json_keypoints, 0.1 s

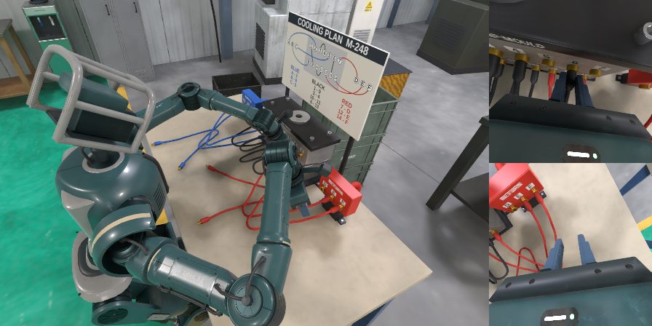R 474 -285 228, 36 -14 -92, -35 -94 1, 28. L 645 29 140, 58 -1 -81, -3 -100 -1, 18. Base. Camera 119 -634 808, 33 67 -67, 90 -44 1
{"right": {"points": [430.6, -268.2, 338.7, 482.7, -262.4, 228.1, 465.8, -307.8, 228.3]}, "left": {"points": [575.0, 29.6, 237.7, 644.0, 9.8, 139.7, 645.0, 47.8, 140.1]}, "base": [0.0, 0.0, 0.000]}

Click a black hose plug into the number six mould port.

{"right": {"points": [430.4, -268.1, 338.8, 482.4, -262.6, 228.2, 465.7, -307.5, 228.5]}, "left": {"points": [574.5, 30.0, 238.0, 643.2, 5.0, 139.8, 644.4, 53.4, 140.3]}}
